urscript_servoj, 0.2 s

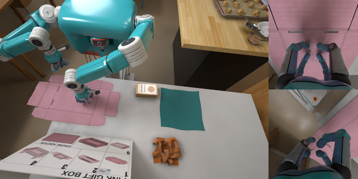R joints 66 54 -36 143 99 -112 99, 292 -203 840, -1 1 -100, 100 -1 -1, 6, tips 0 0 123, 19 0 91, 0 19 91, -19 0 91. L joints 117 23 -104 84 -64 65 121, 455 -13 781, 0 1 -100, 71 71 0, 30, tips 0 22 123, 22 0 123, 0 -22 123, -21 0 123. Torso joints 274. Base. Camera 726 267 1488, -47 -1 -88, -13 99 5
servoj([1.1480, 0.9488, -0.6313, 2.4981, 1.7313, -1.9499, 1.7333]) # right
rq_move(242) # right
set_thumb([0.000, 0.000, 0.123]) # right
set_index([0.019, 0.000, 0.091]) # right
set_middle([0.000, 0.019, 0.091]) # right
set_ring([-0.019, 0.000, 0.091]) # right
servoj([2.0393, 0.3944, -1.8147, 1.4740, -1.1232, 1.1276, 2.1051]) # left
rq_move(194) # left
set_thumb([0.000, 0.022, 0.123]) # left
set_index([0.022, 0.000, 0.123]) # left
set_middle([0.000, -0.022, 0.123]) # left
set_ring([-0.021, 0.000, 0.123]) # left
set_torso([0.274])
set_base([0.000, 0.000, 0.0000])

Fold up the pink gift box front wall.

rq_move(243) # right
set_index([0.019, 0.000, 0.092]) # right
set_ring([-0.019, 0.000, 0.092]) # right
servoj([2.0343, 0.3890, -1.8175, 1.4710, -1.1270, 1.1230, 2.1066]) # left
set_thumb([0.000, 0.021, 0.123]) # left
set_middle([0.000, -0.022, 0.122]) # left
set_base([0.000, 0.000, 0.0001])
